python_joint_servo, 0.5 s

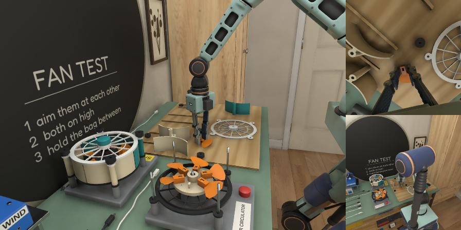R joints 13 42 11 104 -13 36 39, 520 -34 32, 0 0 -100, -54 -84 0, 26. Torso joints 354. Base. Camera 322 748 442, 35 -87 -36, -94 -35 -6
arm.servo_j([0.221, 0.725, 0.197, 1.811, -0.225, 0.630, 0.686])
arm.gripper.move(0.026)
torso.move(0.354)
base.move(0.000, 0.000, 0.000)

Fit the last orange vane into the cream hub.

arm.gripper.move(0.000)
